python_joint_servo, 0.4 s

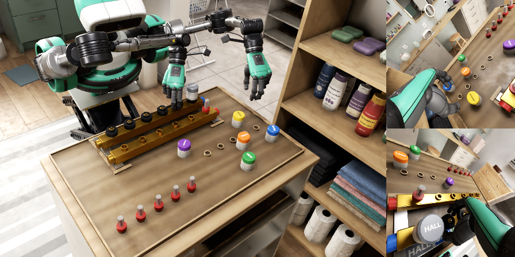R joints 141 -10 -97 93 100 -106 140, 398 120 944, 0 0 -100, 73 -69 0, 46, tips 14 17 124, 24 78 125, 6 78 125, -10 40 61, -21 39 55. L joints 137 70 -97 98 97 -73 11, 575 307 1023, 0 -1 -100, -94 33 0, 47, tips 15 -16 124, 24 -78 125, 6 -78 125, -10 -40 66, -21 -39 59. Torso joints 131. Base. Camera 1216 -487 1707, -57 49 -66, 60 80 6
right.servo_j([2.455, -0.167, -1.690, 1.628, 1.750, -1.846, 2.440])
right.gripper.move(0.046)
right.move_thumb(0.014, 0.017, 0.124)
right.move_index(0.024, 0.078, 0.125)
right.move_middle(0.006, 0.078, 0.125)
right.move_ring(-0.010, 0.040, 0.061)
right.move_little(-0.021, 0.039, 0.055)
left.servo_j([2.383, 1.223, -1.690, 1.716, 1.700, -1.277, 0.186])
left.gripper.move(0.047)
left.move_thumb(0.015, -0.016, 0.124)
left.move_index(0.024, -0.078, 0.125)
left.move_middle(0.006, -0.078, 0.125)
left.move_ring(-0.010, -0.040, 0.066)
left.move_little(-0.021, -0.039, 0.059)
torso.move(0.131)
base.move(0.000, 0.000, 0.000)

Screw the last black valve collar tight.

right.servo_j([2.439, 0.001, -1.652, 1.869, 1.546, -1.645, 2.070])
right.gripper.move(0.047)
right.move_thumb(0.015, 0.017, 0.124)
right.move_ring(-0.009, 0.040, 0.065)
right.move_little(-0.021, 0.039, 0.058)
left.servo_j([2.382, 1.222, -1.691, 1.716, 1.699, -1.276, 0.186])
left.gripper.move(0.048)
left.move_thumb(0.016, -0.015, 0.124)
left.move_index(0.024, -0.079, 0.125)
left.move_little(-0.021, -0.039, 0.060)
